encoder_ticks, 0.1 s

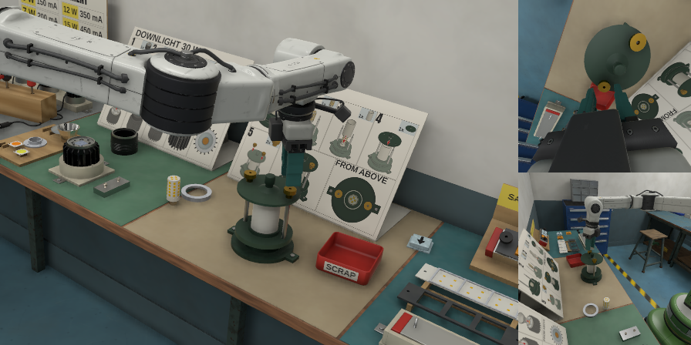R joints 87 83 -91 75 -99 84 44, 724 -416 1035, 4 -5 -100, 83 56 1, 35. Torso joints 523. Camera -275 -771 1552, 83 35 -44, 43 -90 10
3039,2995,1015,2906,927,3009,2552,35,523

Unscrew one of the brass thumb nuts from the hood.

3024,2987,1015,2868,939,3024,2619,35,522
